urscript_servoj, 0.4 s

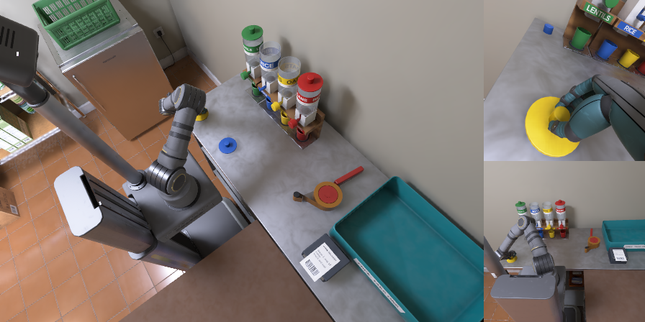R joints -23 58 50 111 74 -69 -14, 334 368 29, 14 31 -94, 91 -42 0, 16, tips 13 25 104, 18 53 105, 3 54 105. Torso joints 588. Base. Camera 133 -492 1082, 17 42 -89, 81 -58 -12
servoj([-0.4043, 1.0097, 0.8663, 1.9373, 1.2921, -1.2096, -0.2379])
rq_move(205)
set_thumb([0.013, 0.025, 0.104])
set_index([0.018, 0.053, 0.105])
set_middle([0.003, 0.054, 0.105])
set_torso([0.588])
set_base([0.000, 0.000, 0.0000])

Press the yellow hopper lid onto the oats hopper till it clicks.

servoj([-0.1868, 0.7652, 0.9958, 2.0656, 1.4302, -1.1270, -0.3944])
rq_move(252)
set_thumb([0.016, 0.050, 0.094])
set_index([0.017, 0.036, 0.098])
set_middle([0.003, 0.046, 0.102])
